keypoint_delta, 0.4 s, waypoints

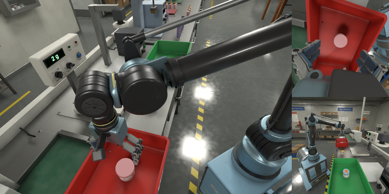R -124 469 256, 1 100 0, 95 -1 -31, 120. Camera 636, -5 67 74, 100 8 0

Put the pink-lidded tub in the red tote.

R501485501498500498498500498
